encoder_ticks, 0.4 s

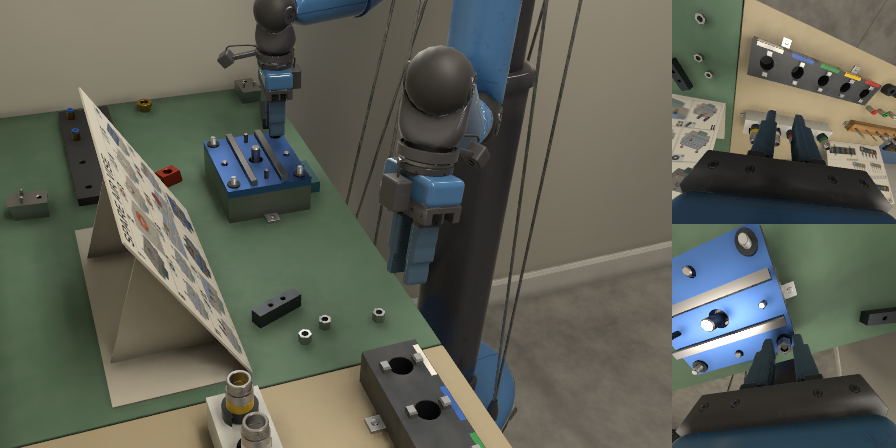R joints -21 -29 127 0 -97 -144, 244 -153 951, 0 0 -100, -26 -96 0, 27. L joints 43 4 125 0 -114 -43, 366 483 1103, 20 18 -96, -2 98 18, 24. Torso joints 841. Base. Camera 829 1117 1711, -41 -71 -58, -88 47 4
1811,1716,3488,2049,939,411,27,2540,2096,3473,2050,751,1558,24,841,0,0,2048

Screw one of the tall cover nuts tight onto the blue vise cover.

1810,1717,3490,2048,937,423,7,2540,2096,3473,2050,751,1558,24,841,0,0,2048
